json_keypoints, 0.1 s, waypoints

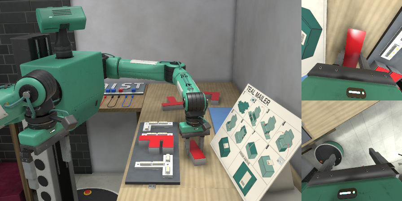R 405 -563 222, 0 0 -100, 0 -100 0, 110. L 643 -36 24, 0 0 -100, -87 -50 0, 43. Base. Camera 862 -1034 606, -35 87 -34, 93 35 -4
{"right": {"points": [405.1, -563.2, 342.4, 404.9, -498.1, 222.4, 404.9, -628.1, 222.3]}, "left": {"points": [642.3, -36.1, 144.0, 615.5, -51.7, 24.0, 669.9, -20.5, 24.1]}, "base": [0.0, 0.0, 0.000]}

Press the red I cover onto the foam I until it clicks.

{"right": {"points": [405.2, -562.9, 342.2, 405.1, -497.9, 222.2, 405.0, -627.9, 222.2]}, "left": {"points": [642.3, -36.8, 161.9, 619.9, -49.3, 41.8, 665.6, -23.1, 42.1]}, "base": [0.2, 0.3, -0.001]}
